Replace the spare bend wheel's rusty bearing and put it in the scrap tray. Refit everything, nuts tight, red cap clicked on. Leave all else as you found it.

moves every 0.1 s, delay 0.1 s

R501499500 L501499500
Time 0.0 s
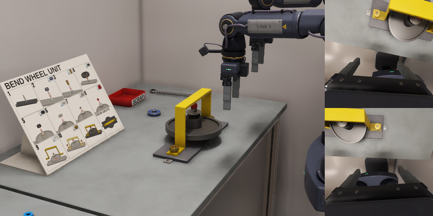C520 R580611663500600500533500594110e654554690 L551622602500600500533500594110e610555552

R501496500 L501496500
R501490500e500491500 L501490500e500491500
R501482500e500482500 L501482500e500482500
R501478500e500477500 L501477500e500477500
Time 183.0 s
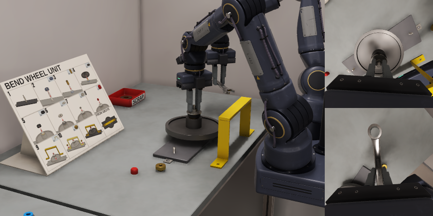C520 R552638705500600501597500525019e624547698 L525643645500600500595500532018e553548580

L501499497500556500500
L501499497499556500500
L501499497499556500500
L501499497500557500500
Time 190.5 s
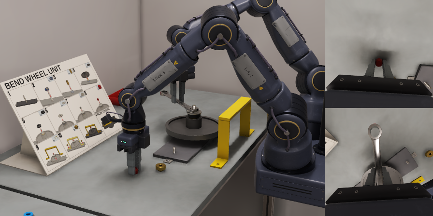C520 R513643667499600500589500546019e585558686 L478669582499600500545500589021e537559567

R512499504500510499500
R514499504500512499500
R515499504500513499500
R515499504499513499500
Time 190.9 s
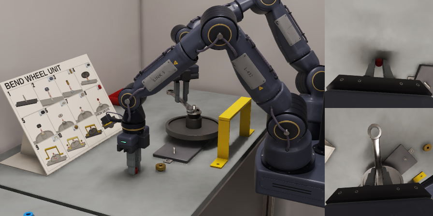C520 R515643668499600501594501535019e588556686 L478669582500600500545500589021e537559567

R515499503499513499500
R516499503500513498500
R516499502500514498500
R517499501500514498500
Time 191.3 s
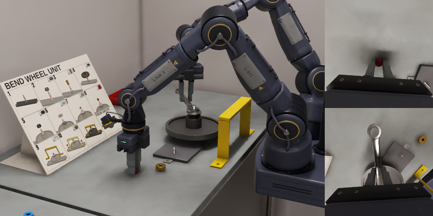C520 R520643670498600501598501518019e592554686 L478669582499600500545500589021e537559567

R517499501499514498500
R517499500499514498500
R517499499500514498500
R518499499500515498500
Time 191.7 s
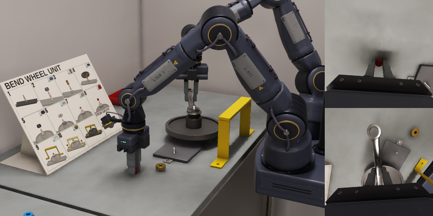C520 R524643670498600501600502500019e595551685 L478669582499600500545500589021e537559567

R518499498499515498500
R518499497499515498500
R518499497499514498500
R514499497499510498500
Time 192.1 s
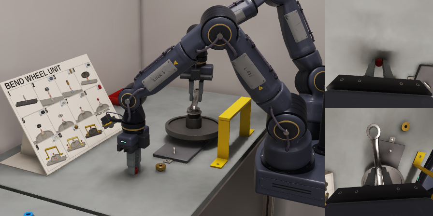C520 R529643670498600501598502480019e599549684 L478669582499600500545500589021e537559567

hold
hold
R506499498499500497500
R503499499499497497500
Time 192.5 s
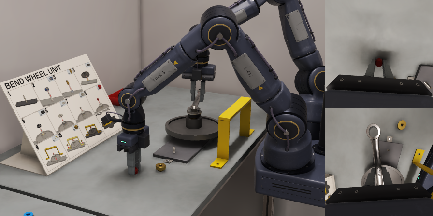C520 R530643670498600501597502476019e601549684 L478669582499600500545500589021e537559567

R501499499500495498500
R499499500500493499500
R498499504 L501499501
R499500509
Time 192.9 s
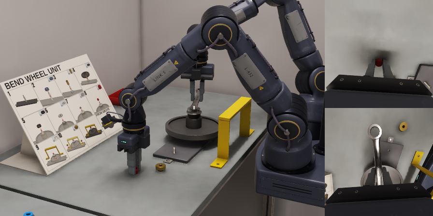C520 R530643670499600501598501481019e599549684 L478669582499600500545500589021e537559567

R501500513
R501499516
R500498517
R500499518
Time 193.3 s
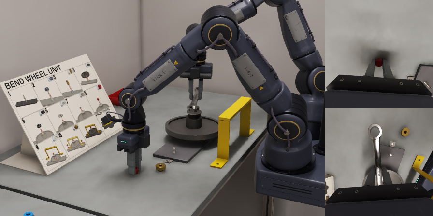C520 R529643675500600500599500483019e599550686 L478669582499600500545500589021e537559567

R500499512
hold
hold
hold
R500494508500496500500 L502485502
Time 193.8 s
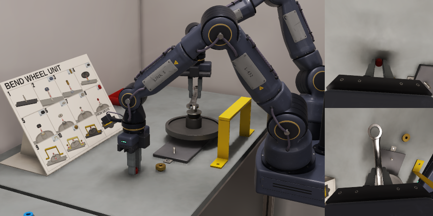C520 R528643679500600501599500484019e599550688 L478669582499600500545500589021e537559567

R498490518500492500500 L505472506
R495491534499486500500 L514467519
R493496546500481500500 L524473531
R492499553500478500500 L530475540
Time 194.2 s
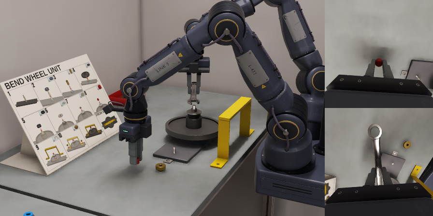C520 R528641684500600501600500492019e599551691 L479662584499600500545500590021e542555567

R492499555500476500500 L533476542
R491499554500476501500 L533478542
R491499555500476501500 L533478543
R491499554500477500500 L532478542
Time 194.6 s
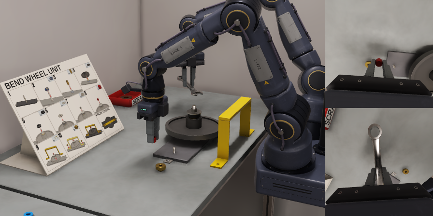C520 R523640709500600500596500529019e597555700 L493650602499600500545501590021e551550568

R492499553500477500500 L532478542
R492499552501477500500 L532479541
R491499555501476501500 L534478542
R491499553500476501500 L533479541500500500500
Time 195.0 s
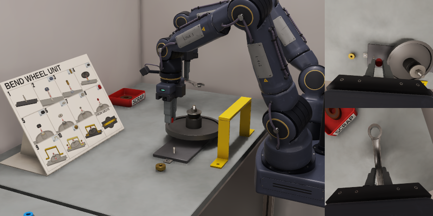C520 R519640732500600500581500559019e592563709 L507641620499600500545501590021e557547570

R491500552500477500500 L531479541
R491500551501477500500 L530481539
R491501549501478500500 L526485534
R494506540500482500500 L519495523
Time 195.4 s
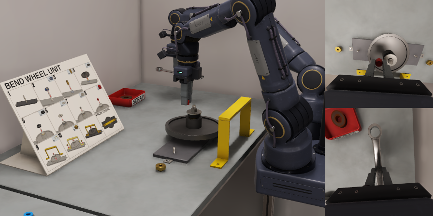C520 R515641755500600500556500583019e585577718 L520633637499600499544501590021e558546575

R495513529500487501500 L511505512
R496516523501490501500 L506511504
R497522519501492500500 L503510502
R499536511501495500500
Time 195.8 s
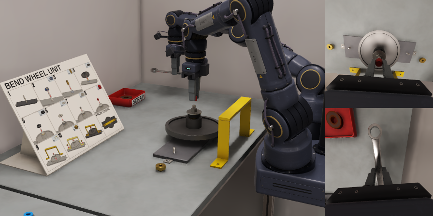C520 R513645769500600499537501593019e576594723 L526634644499600499545501590021e558546579

R500546505501497500500
R502542501 L501499499
R501534499
R501522499
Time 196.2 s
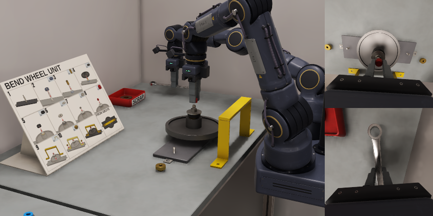C520 R512662773500600500532500595019e575601726 L526635645499600500545501590021e557546579

R501511498
R501504498
R501501499500500500523
hold
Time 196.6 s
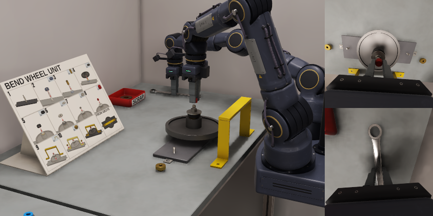C520 R512669773500600500532500595019e576602727 L526635645499600500545501589021e557546579

hold
hold
hold
hold
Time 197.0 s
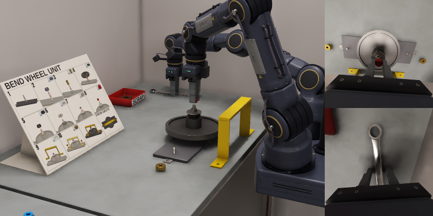C520 R512670773500600500532500595042e575603727 L526635645499600500545501590021e557546579

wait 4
R501499497 L501500498
hold
hold
hold
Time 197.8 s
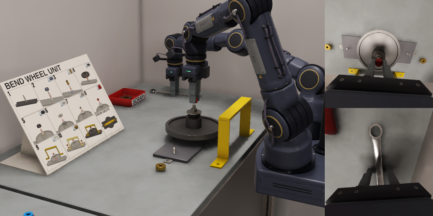C520 R512670772500600500532500595042e576602727 L526635645499600500545501590021e557546579

L500504498
L500508498
L500511498
L501510498
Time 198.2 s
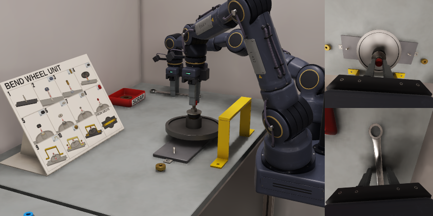C520 R512670772500600500532500595042e576602727 L526637644499600500545501590021e557547580

L501510499
L501509499
L501508499
hold
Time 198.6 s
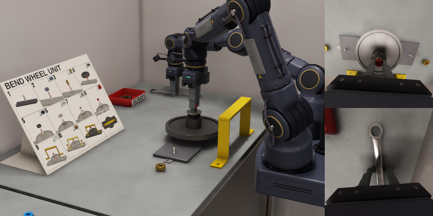C520 R512669772500600500532500595042e576602727 L526640644499600500545501590021e556547581

L501505499
L501502499
L501499499
L501496499
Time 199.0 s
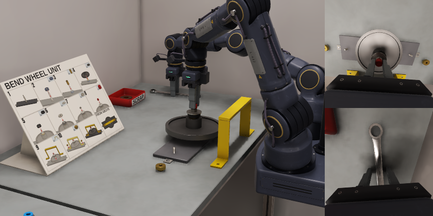C520 R512670772500600500532500595042e576603727 L526640644499600500545501590021e556547580

L501495499
hold
hold
R502485498 L501495499500500500523
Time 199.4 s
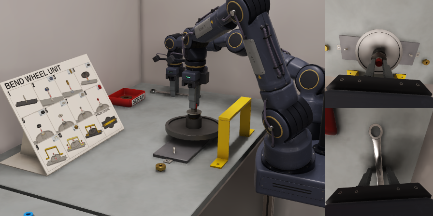C520 R512670772500600500532500595042e576602727 L526640644499600500545501589021e556547580

R503471495500502500500
R506468485500507500500
R511475472500513500540e520458495 L500495499
R516477461500519500540 L498487497
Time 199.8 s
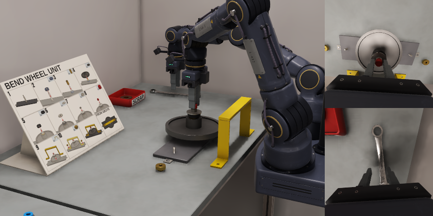C520 R514660769500600500538500592042e578595725 L525639644499600500545500589032e557547580

R518480454500523500540 L493480493500500500540
R519482450500525500536 L480481485
R520482449500525500500 L466491476
R520482449499525500500 L456498469499500499500
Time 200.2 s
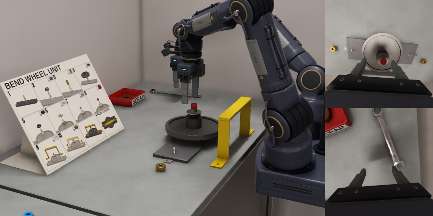C520 R521652750500600501566500575083e589574720 L520632640499600500545500589079e558546577

R520482450499525500500 L453500467
R519482450499526500500 L453500467500500500500
R519482450500525500500 L453499467
R520482450500525499500 L453499467
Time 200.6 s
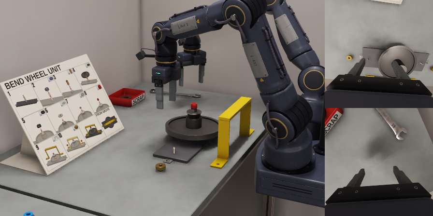C520 R528646731499600500587500550083e599560709 L502632629500600500545500589079e553548575

R520482450499525499500 L453500467
R519482451499525500500 L460500473
R520482450499525500500 L467500478
R520482451500525500500 L482499487
